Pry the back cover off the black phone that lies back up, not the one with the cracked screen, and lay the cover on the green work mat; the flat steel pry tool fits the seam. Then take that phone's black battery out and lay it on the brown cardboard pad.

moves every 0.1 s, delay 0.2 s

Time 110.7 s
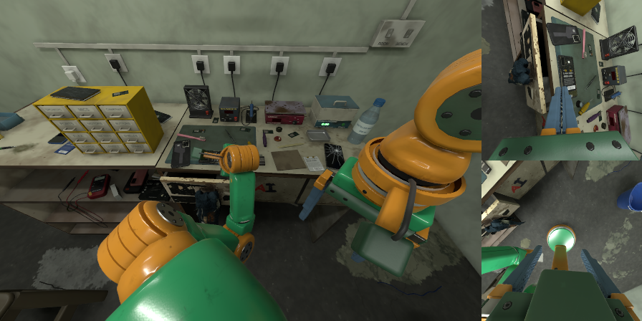C547 R538570274500600500569500428080e567519234 L487598342473572563508436577001e498598279

L502503502
L500503502
L498503502501500499500
L498503501502499499500
L500503499503497499500
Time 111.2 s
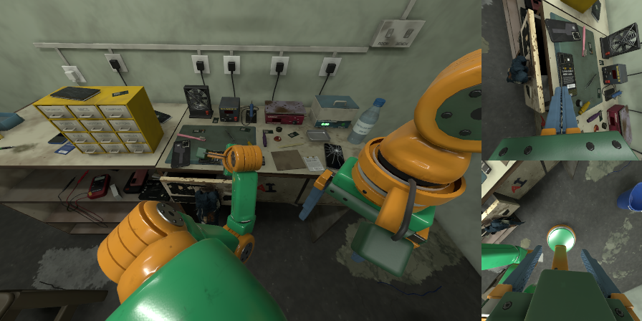C547 R538570274500600500569500428080e567519234 L488600344473572563508436576001e497599278

L501503498505496498500e493505492
L501504497507496498500
L501504497507496498500e489507491
L501504497505497500500e489506496
L501503498502500502500e490504498
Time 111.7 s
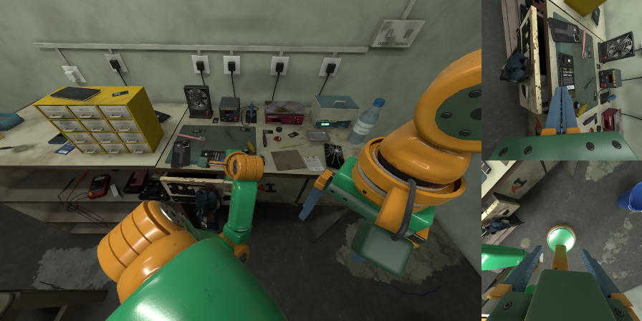C547 R538570274500600500569500428080e567519234 L488602344470566569500428569001e493601273

L500503498498505506500e491502500
L500503499495509510500
L500503499494511512500e498502499
L500504498495511513500e500501494
L500504498496511513500e497502494
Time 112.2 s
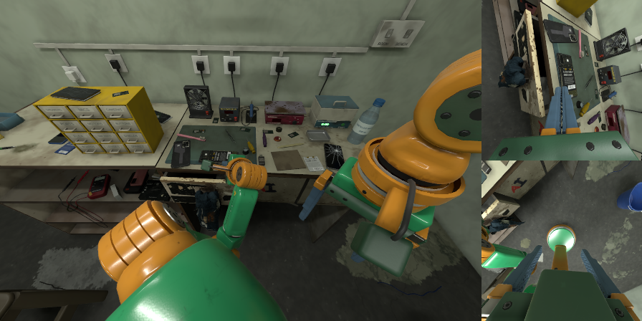C547 R538570275500600500569500428080e567519234 L488603344469564570518431570001e489603273

L500504498496511513500
L501505498497510513500
L501506498499509512500
L501508498504505509500
L502510498509501505500
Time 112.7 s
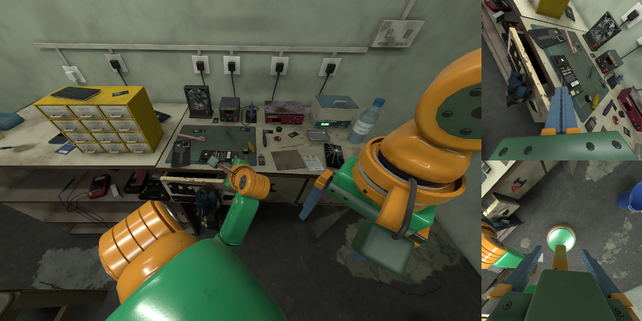C547 R538570275500600500569500428080e567519234 L489605343466557575547441566001e484605269

L502508498509498498500
L501504499507495491500
L500502500506493487500e500500500
L500501500505492485500
L500501501505492485500
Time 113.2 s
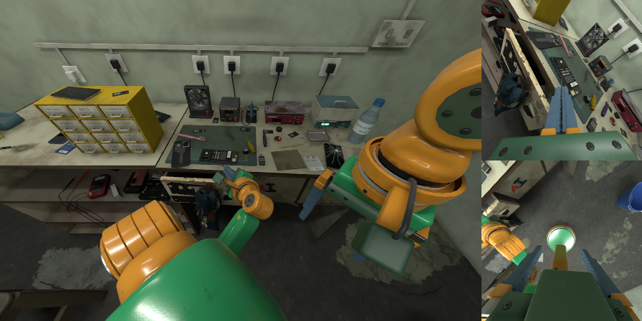C547 R538570275500600500569500428080e567519234 L489607343464545581540428558001e478606264

L500501501506492485500
L500501501506492485500
L500500501506492485500
L500500500504494488500
L500500500503496491500
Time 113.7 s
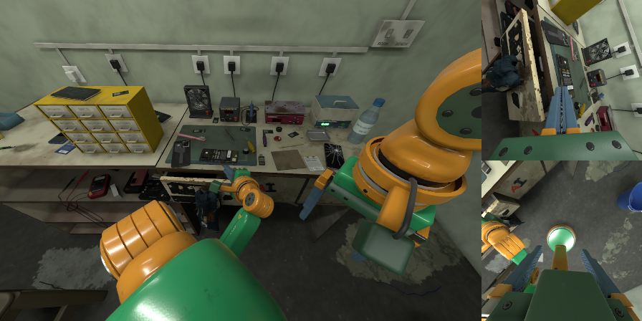C547 R538570275500600500569500428080e567519234 L490607343463546581509415552001e481605262

L500501500502498495500
hold
hold
hold
L499499501497501499500
L498497502494501498500
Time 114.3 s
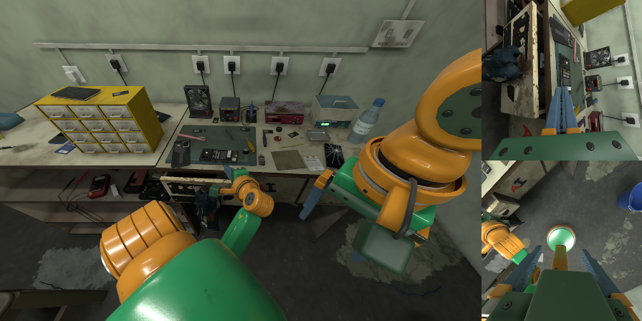C547 R538570275500600500569500428080e567519234 L490607343464546581500413550001e481605262

L497495503492501497500
L496494504490502497500
L496494504489503498500
L496495504489503499500
L498499503491506503500
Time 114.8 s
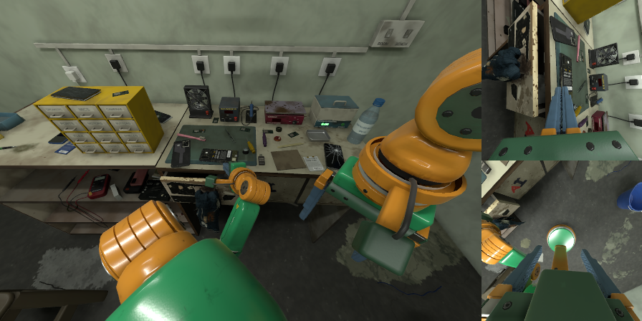C547 R538570275500600500569500428080e567519234 L489605345468558575499421561001e487604269

L499501501492508507500
L499503499493510510500
L499504499493511512500
L499505499494511513500e498501496
L500506499495510513500e499501493
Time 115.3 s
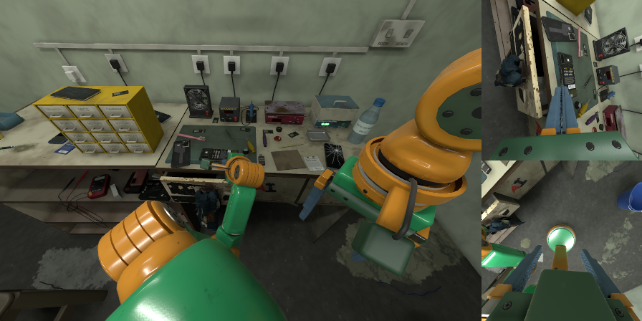C547 R538570275500600500569500428080e567519234 L488603346470563571517430569001e487603274

L500506499495510513500
L499506499495510512500
L499505499496508509500
L499505500496506506500
hold
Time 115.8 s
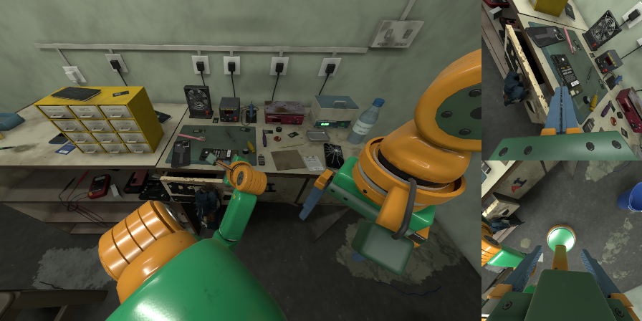C547 R538570275500600500569500428080e567519234 L488605346468558575547441566001e484605272

L499504500497501501500
hold
hold
L499503501497500497500
L498502502496499496500
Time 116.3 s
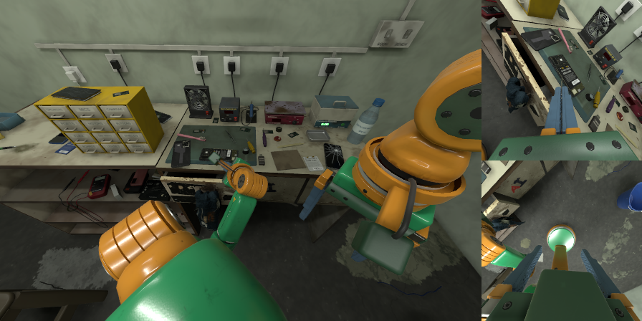C547 R538570275500600500569500428080e567519234 L488605346468558575551444565001e483605272

L498500503494498494500
L497499504494497493500e517495510
L497499504494496493500e519493509
L497499503494497494500e516493509
L498501502495500498500
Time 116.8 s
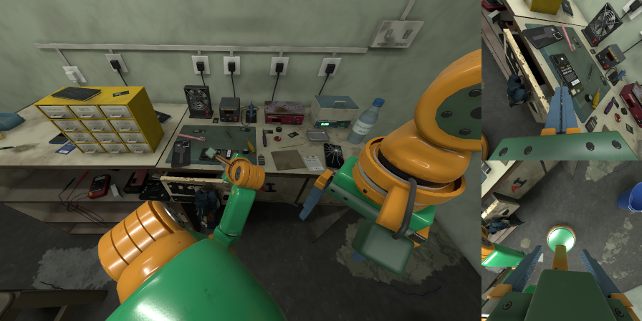C547 R538570275500600500569500428080e567519235 L488603347470564571544443570001e489603276

L499503500497503502500
L499505498498505506500
L500506496499506508500
L500508496502506509500
L500509495504505509500
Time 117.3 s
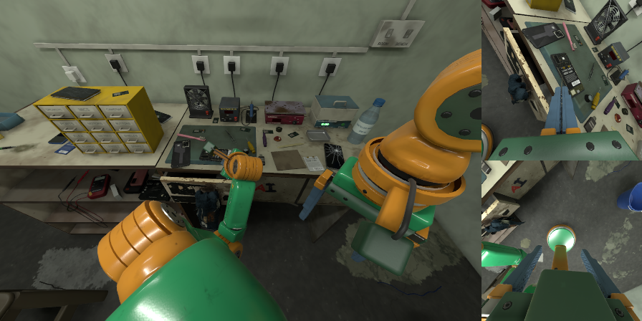C547 R538570275500600500569500428080e567519234 L488603347471565570549447570001e489603275

L500510494505503508500
L501510494506503508500
L501510494506503508500
L501511494507503508500
L501511495507502509500
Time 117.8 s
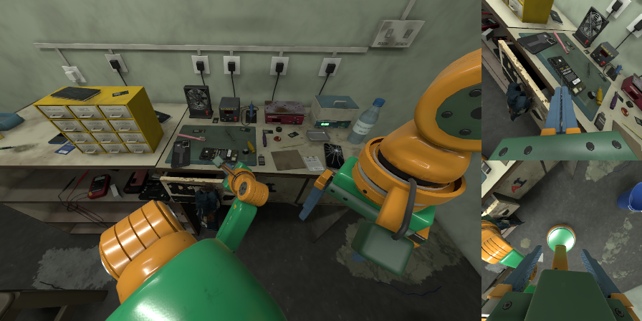C547 R538570275500600500569500428080e567519234 L489607344466549580562448558001e478606264

L502511495507502509500
L502509496506502507500
L502507496503502504500
L501504497500501501500
hold
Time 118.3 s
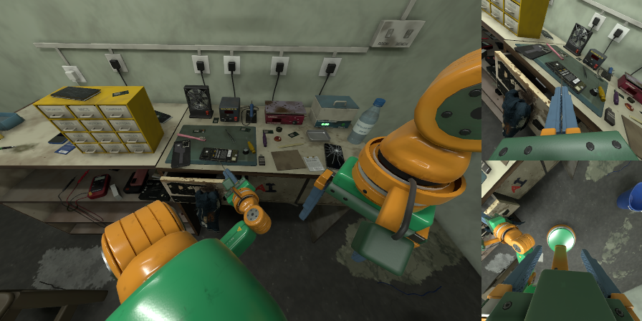C547 R538570275500600500569500428080e567519234 L489612342462529588573450547001e471605260

hold
L500500499498499496500
L500499499498497492500
L499498500498496488500
L499496501498494484500
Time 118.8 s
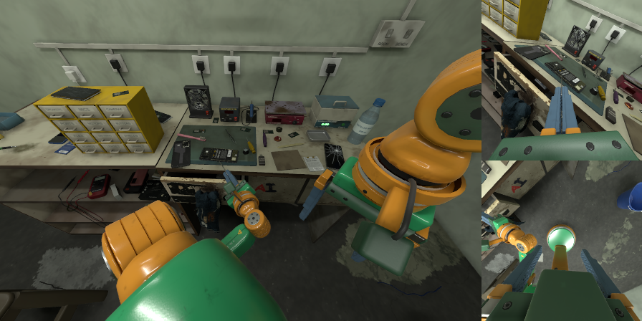C547 R538570275500600500569500428080e567519234 L490612343463529588571448547001e472605260

L499496501499493483500
L498496501499493483500
L498496501499493483500
L498496501499493483500
L498495501499493483500
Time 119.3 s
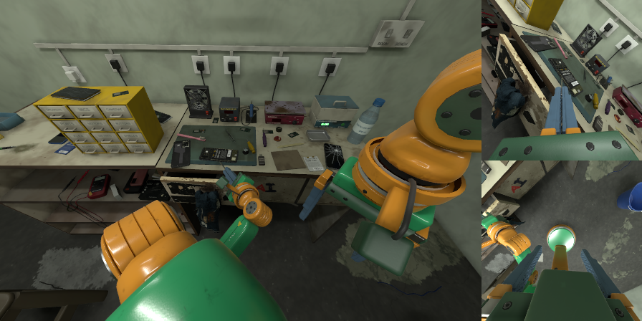C547 R538570275500600500569500428080e567519234 L489609344463541584549432554001e478605261

L499495501498493484500e509500509
L499495501497493486500e507500516
L498495502496494488500e510499516
L498495503495494489500e515499515
L498495503494494490500
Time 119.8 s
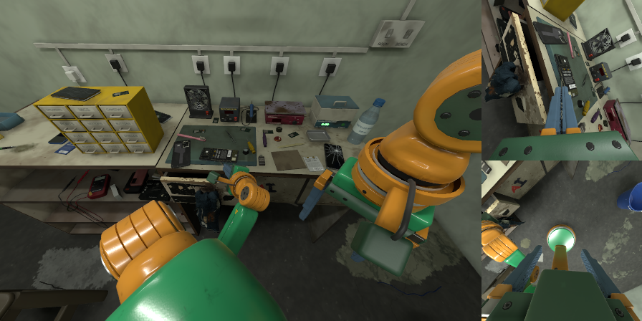C547 R538570275500600500569500428080e567519234 L489606345467553578521423561001e483605266

L498495502494495490500
L498495502494495490500
L498496500495496492500
L499498498496497494500
L499499495
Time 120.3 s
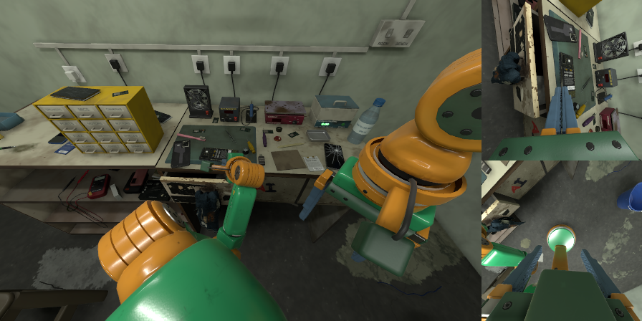C547 R538570274500600500569500428080e567519234 L488603347471565570502427569001e491602275

L499500493
L499501494
L499501495
hold
hold
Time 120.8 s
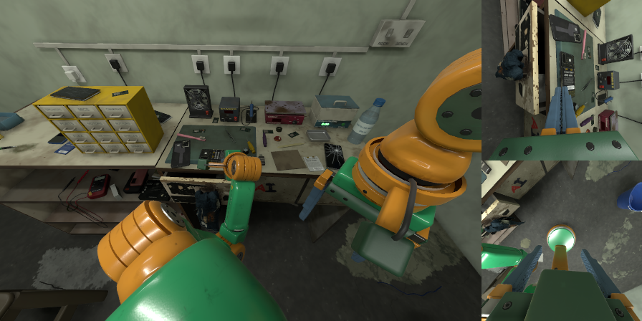C547 R538570274500600500569500428080e567519234 L487602346472567568498428570001e492602274

hold
L500501498
L501502499498499500500
L501502500498500501500
L501503500497502503500
L500503501495506505500
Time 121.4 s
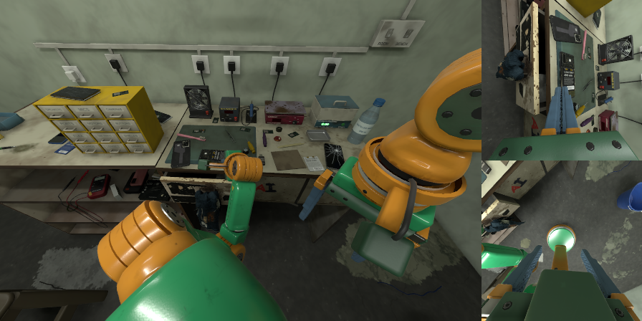C547 R538570275500600500569500428080e567519234 L488602346471567568499428570001e492602275

L500504501494509507500
L500504501494510509500
L500505501494510509500e499502498
L500505501494510509500e503501494
L500506500494511509500e500501495
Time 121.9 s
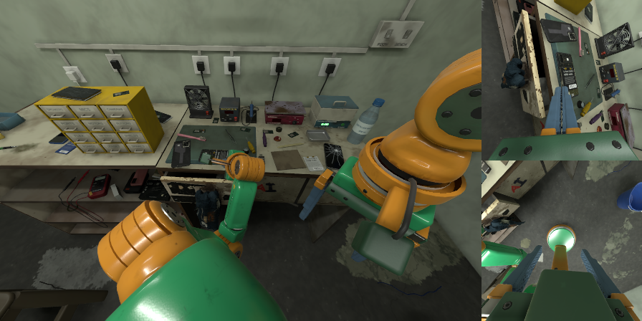C547 R538570275500600500569500428080e567519235 L488603346470566568520434573001e491602276

L500506500494510509500
L500506501495510509500
L500507500496510509500
L500508500498509509500
L501509500501507507500
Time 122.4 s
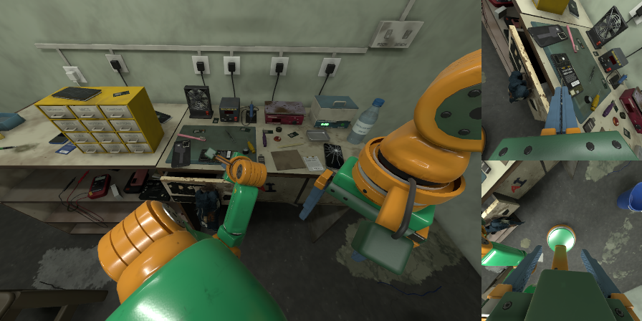C547 R538570275500600500569500428080e567519235 L488604346468563571544444570001e488603274

L501510499503505506500
L501511498504503506500
L501510498505503506500
L501509498503503504500
L501507499501502502500
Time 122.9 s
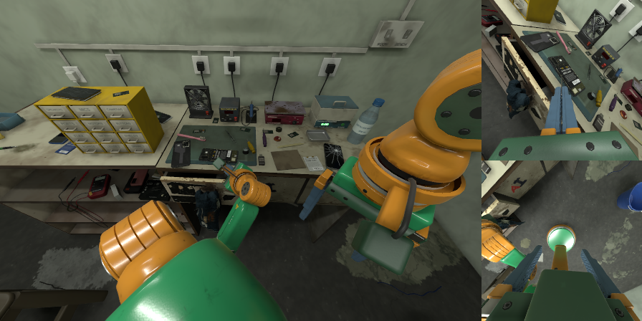C547 R538570275500600500569500428080e567519235 L489607344465550579558445560001e480605267

hold
L500504500498501499500
hold
hold
L500504500499502502500
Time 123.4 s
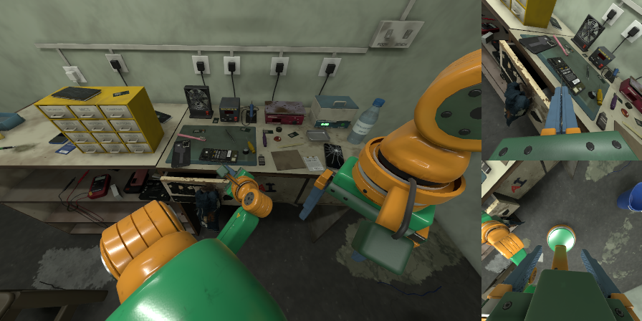C547 R538570275500600500569500428080e567519234 L489608344464546581560445558001e478606265

L501506500500504506500
L501507500500505509500
L500508499501505511500
L500508498501505512500
L501508499501505512500
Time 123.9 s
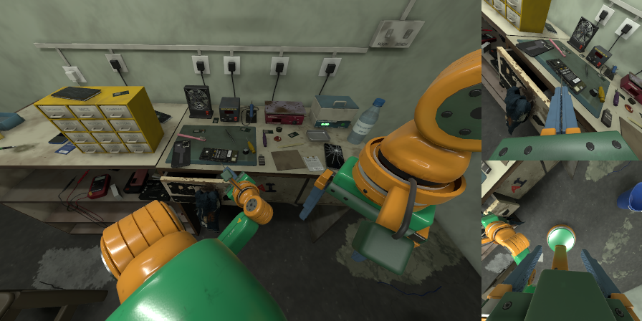C547 R538570275500600500569500428080e567519234 L490610343462537585571452552001e474606263

L501508499502504511500
L501508499503503508500
L500505499503501500500
L500502500504499492500
L500501501504497488500
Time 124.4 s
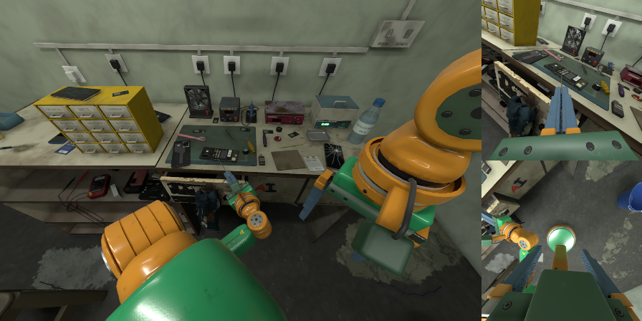C547 R538570275500600500569500428080e567519234 L490614343461524589580461545001e470606262

L500501501504496487500
L500501501505497486500
L500501501505497486500
L500501501505497486500
L500501501505497487500
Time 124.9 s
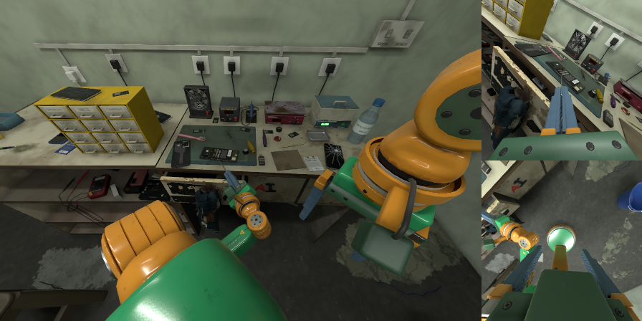C547 R538570275500600500569500428080e567519234 L490613343461524589565439545001e471606262

L500501501504497487500
L500500501504496486500
L500500501504496486500
L499500501504497486500
L499500501504497486500
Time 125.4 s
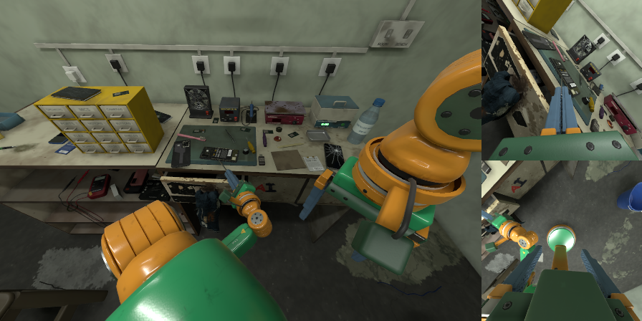C547 R538570275500600500569500428080e567519234 L490613344461525588544421542001e473606262

L499500501504497486500
L499500502504496486500
L500501502504496487500
L500501501504497489500
L499501501503498490500
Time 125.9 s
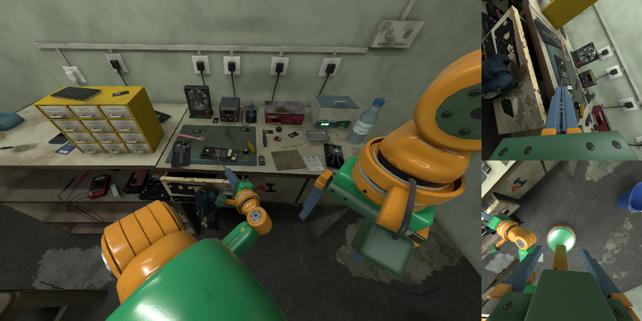C547 R538570275500600500569500428080e567519234 L490613345461527588520409537001e474606261

hold
L500501500
hold
hold
L498498501496500498500
L496495502493500495500
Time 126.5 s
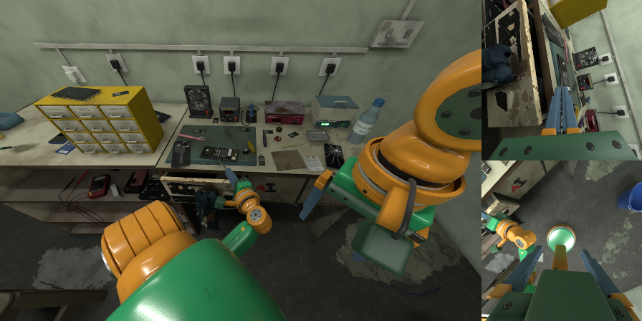C547 R538570275500600500569500428080e567519234 L490612345461527588511407534001e474606261

L494491504489499493500
L493489505487499493500
L493489505486499493500
L493490504487500494500
L493491504488500496500
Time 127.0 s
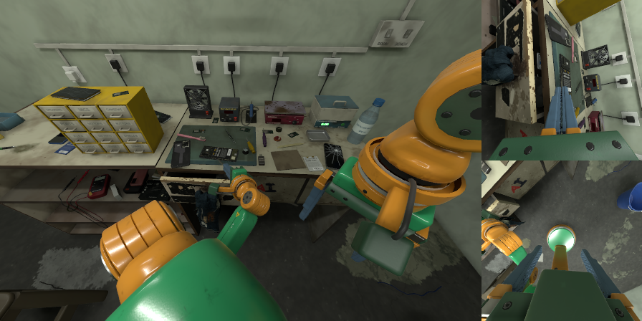C547 R538570275500600500569500428080e567519234 L488607347465549580501415552001e481605266

L493493504489500497500
L493494503490501497500
L493496501491501498500
L495498497494500499500e511497505
L497500492e509499494
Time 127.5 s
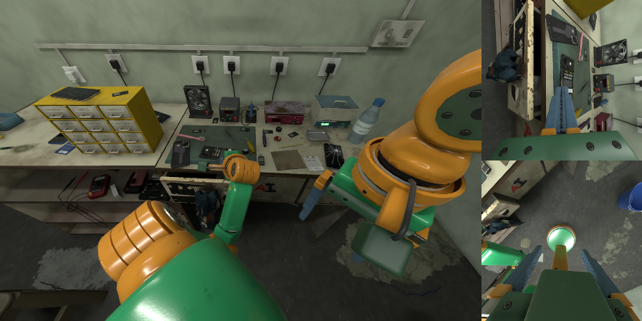C547 R538570274500600500569500428080e567519234 L485603349471565570497426567001e488603277

L498501490
L498501490
L498501492
L499501494
hold
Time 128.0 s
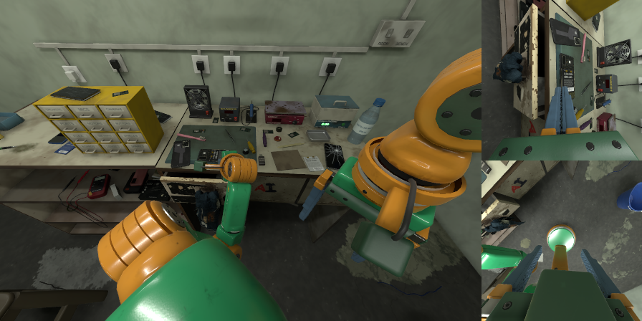C547 R538570274500600500569500428080e567519234 L485603346471566569497427568001e490603274

L499501497498500500500
hold
hold
L501500499497500499500
L502499500496501499500
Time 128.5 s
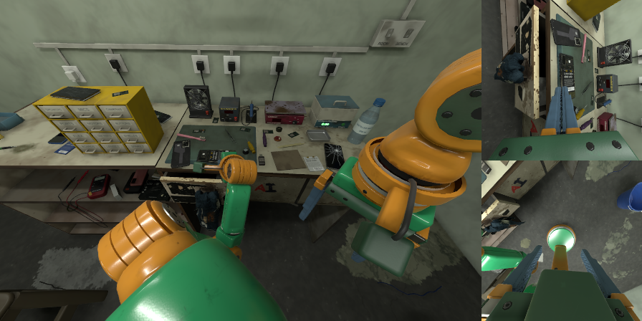C547 R538570274500600500569500428080e567519234 L485603345471566569497427568001e490603273

L503499501495503499500
L504500501495504500500
L503502501495506503500
L501504500494509506500e503500500
L501505500494511507500e504500495
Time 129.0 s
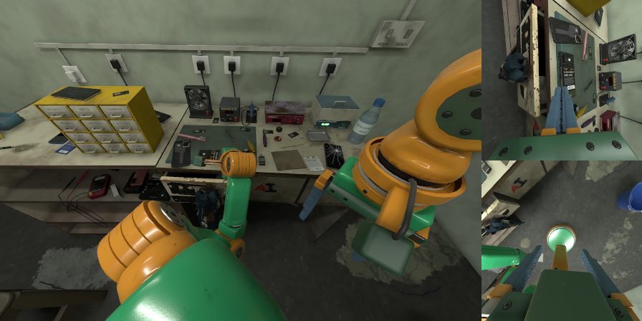C547 R538570275500600500569500428080e567519234 L486602347473570567502431573001e492601278

L501505500494511508500e500502498
L501506500494511509500e495503500
L501506500494511509500e493504501
L501507500494512509500e492504498
L501507500495511510500e491505497
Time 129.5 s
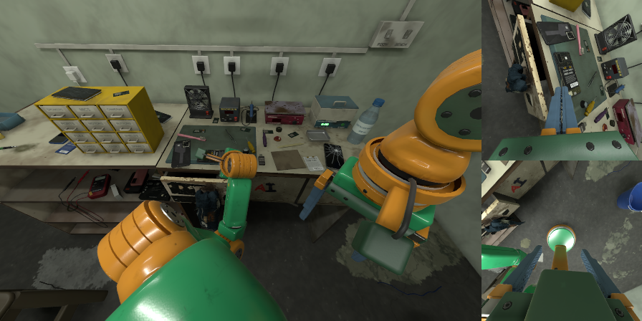C547 R538570275500600500569500428080e567519235 L486603346472568567528438574001e491602277

L501508500496510510500e490505495
L501508501497508509500e492505494
L502509501500504507500e492504491
L504511501503500506500e492504488
L505511500504497506500e495504488
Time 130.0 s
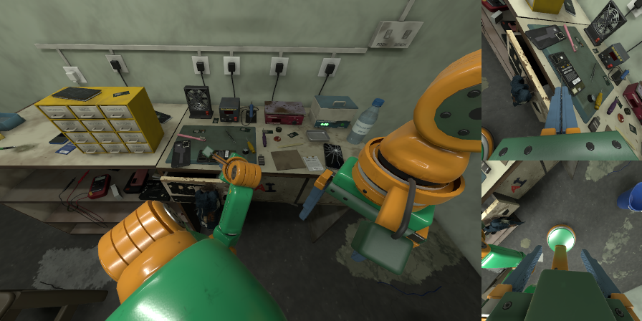C547 R538570275500600500569500428080e567519235 L487605346467561572549446568001e486604273

L505511500504497505500
L504509500503498503500
L503507500502499502500
hold
L500504500
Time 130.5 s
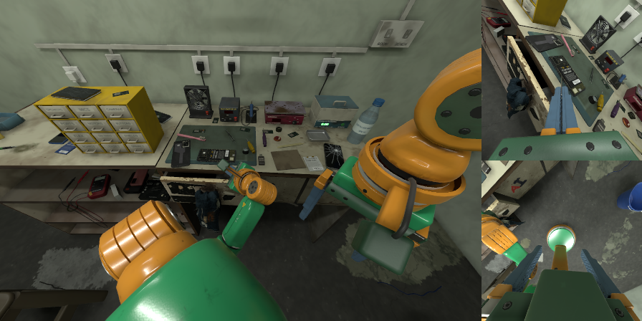C547 R538570275500600500569500428080e567519234 L489608345458550576550444565001e484605269

L500503500498501498500
hold
L500503501498500498500
L500503501499499497500
L500504501500497496500
L501504502501496495500
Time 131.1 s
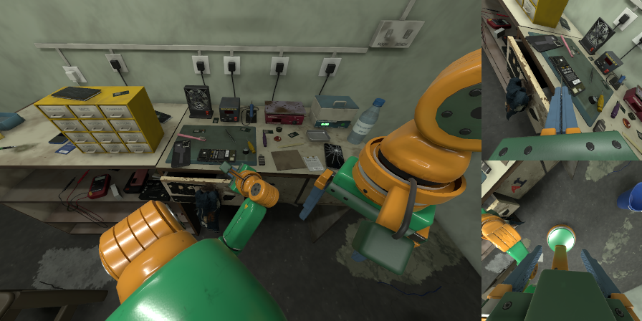C547 R538570275500600500569500428080e567519234 L490608346457550576549443566001e484605269

L501504503502495494500
L501504503503494492500
L501504503503494492500
L500503503503494491500
L500502502504494489500
